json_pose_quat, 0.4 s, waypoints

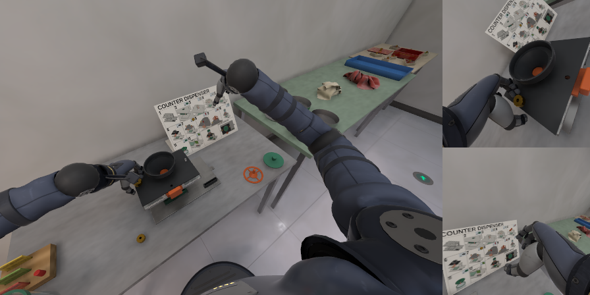R 625 -206 380, 46 21 -86, 79 -54 29, 43, tips 15 7 124, 15 87 125, 6 44 74, -10 40 66, -22 39 59. L 502 154 172, 2 1 -100, -94 33 -1, 49, tips 15 -11 124, 23 -74 126, 6 -75 127, -10 -40 64, -22 -39 57. Base. Head -21 47. Camera 124 -29 662, 64 -24 -73, -35 -94 0
{"right": {"position": [0.625, -0.206, 0.380], "rotation": [0.023, 0.838, 0.480, 0.259], "gripper": 0.043, "thumb": [0.015, 0.007, 0.124], "index": [0.015, 0.087, 0.125], "middle": [0.006, 0.044, 0.074], "ring": [-0.010, 0.040, 0.066], "little": [-0.022, 0.039, 0.059]}, "left": {"position": [0.502, 0.154, 0.172], "rotation": [0.011, -0.579, 0.815, 0.000], "gripper": 0.049, "thumb": [0.015, -0.011, 0.124], "index": [0.023, -0.074, 0.126], "middle": [0.006, -0.075, 0.127], "ring": [-0.010, -0.040, 0.064], "little": [-0.022, -0.039, 0.057]}, "base": [0.000, 0.000, 0.000], "head": [-0.362, 0.818]}

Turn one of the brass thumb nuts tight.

{"right": {"position": [0.627, -0.205, 0.379], "rotation": [0.021, 0.838, 0.479, 0.258], "index": [0.014, 0.087, 0.125], "middle": [0.006, 0.044, 0.073], "little": [-0.021, 0.039, 0.059]}, "left": {"position": [0.503, 0.156, 0.171], "rotation": [0.009, -0.575, 0.818, 0.000], "gripper": 0.039, "thumb": [0.015, -0.020, 0.124], "middle": [0.007, -0.074, 0.126], "ring": [-0.010, -0.040, 0.066], "little": [-0.022, -0.040, 0.058]}}
